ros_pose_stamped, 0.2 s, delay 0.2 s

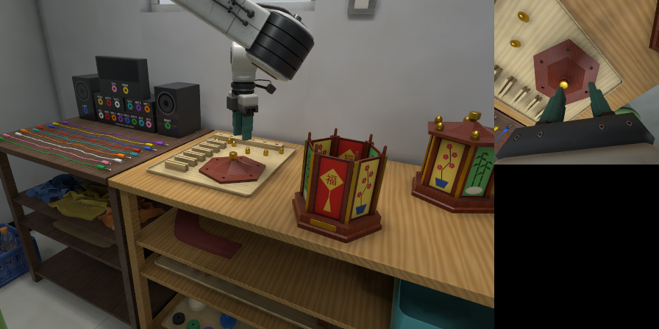R 652 -115 138, 0 0 -100, -53 -85 0, 44. Base. Camera -140 -537 415, 82 42 -39, 46 -89 3
pose: {position: {x: 0.6524, y: -0.1147, z: 0.1382}, orientation: {x: 0.962, y: -0.273, z: 0.000, w: 0.002}}
gripper: {position: 0.0443}
base: {forward: 0.0000, left: 0.0000, turn_left: 0.000}

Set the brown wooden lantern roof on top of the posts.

pose: {position: {x: 0.6594, y: -0.0796, z: 0.1100}, orientation: {x: 0.962, y: -0.272, z: 0.000, w: 0.001}}
base: {forward: 0.0000, left: 0.0001, turn_left: 0.000}
